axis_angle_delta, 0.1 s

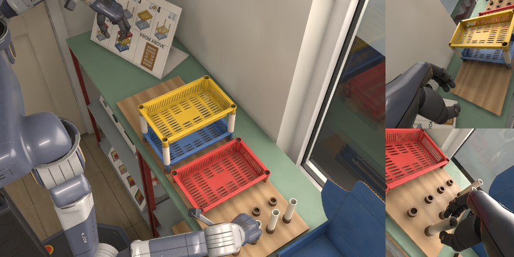R 418 -454 115, 0 0 -100, 97 24 0, 25, tips 15 26 124, 24 66 125, 6 65 125, -10 40 66, -22 39 59. L 457 280 327, 0 0 -100, -73 68 0, 32, tips 15 -23 124, 24 -70 125, 6 -70 125, -10 -40 66, -22 -39 59. Base. Camera 37 -785 1215, 36 52 -78, 82 -57 0

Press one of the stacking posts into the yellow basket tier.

right position: 0.0 0.0 -0.5; rotation: -0.37 -0.70 -0.60 0.1; gripper: 1.8; thumb: 0.0 0.3 0.0; index: 0.0 -0.4 0.0; middle: 0.0 -0.5 0.0; ring: 0.0 0.0 -0.1; little: 0.0 0.0 0.0
left position: 0.0 0.0 0.0; thumb: 0.0 0.0 0.0; middle: 0.0 0.0 0.0; ring: 0.0 0.0 0.0; little: 0.1 0.0 0.0
base: 0.0 0.0 0.0
